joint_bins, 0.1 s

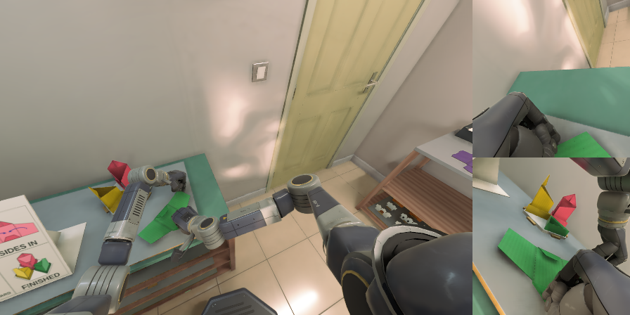R joints 12 56 -111 90 -4 -46 87, 429 134 25, 19 25 -95, 77 56 30, 0, tips 21 43 81, 17 47 124, 6 44 74, -10 40 66, -22 39 59. L joints 18 38 -33 64 39 -66 -26, 603 121 34, -5 -5 -100, -81 58 1, 0, tips 21 -44 80, 17 -47 124, 6 -43 75, -10 -40 66, -22 -39 59. Torso joints 589. Base. Camera 113 -19 674, 70 -17 -70, -23 -97 0

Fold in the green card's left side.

127 128 128 128 129 128 128 0 128 128 128 128 130 129 128 128 128 128 128 128 128 128 128 128 128 128 128 128 128 128 0 128 128 128 128 128 128 128 128 128 128 128 128 128 128 128 128 128 128 128
